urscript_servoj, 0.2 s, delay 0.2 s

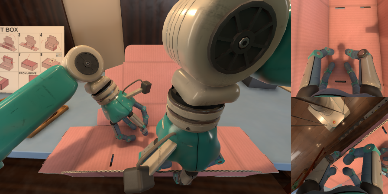R joints 57 24 -71 118 62 -100 97, 284 -50 902, 0 -1 -100, 100 3 0, 10, tips 0 -4 125, 19 0 91, 0 19 91, -19 0 91. L joints 26 7 -26 95 42 -92 88, 420 29 864, 4 -50 -86, -70 -63 34, 40, tips 0 27 123, 26 0 123, 0 -27 123, -26 0 123. Torso joints 510. Base. Head 2 31. Camera 164 2 1127, 85 2 -52, 3 -100 0
servoj([0.9956, 0.4122, -1.2405, 2.0632, 1.0747, -1.7438, 1.6982]) # right
rq_move(235) # right
set_thumb([0.000, -0.004, 0.125]) # right
set_index([0.019, 0.000, 0.091]) # right
set_middle([0.000, 0.019, 0.091]) # right
set_ring([-0.019, 0.000, 0.091]) # right
servoj([0.4602, 0.1259, -0.4527, 1.6647, 0.7325, -1.6023, 1.5412]) # left
rq_move(173) # left
set_thumb([0.000, 0.027, 0.123]) # left
set_index([0.026, 0.000, 0.123]) # left
set_middle([0.000, -0.027, 0.123]) # left
set_ring([-0.026, 0.000, 0.123]) # left
set_torso([0.510])
set_base([0.000, 0.000, 0.0000])
set_head([0.0264, 0.5495])

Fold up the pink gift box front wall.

servoj([1.0260, 0.4214, -1.2086, 1.9257, 1.0951, -1.6981, 1.5680]) # right
rq_move(255) # right
set_thumb([0.000, 0.007, 0.119]) # right
set_middle([0.000, 0.020, 0.092]) # right
servoj([0.4476, 0.1256, -0.4544, 1.6342, 0.7351, -1.5836, 1.5225]) # left
rq_move(123) # left
set_index([0.027, 0.000, 0.123]) # left
set_middle([0.000, -0.052, 0.126]) # left
set_ring([-0.059, 0.000, 0.125]) # left
set_head([0.0288, 0.5474])
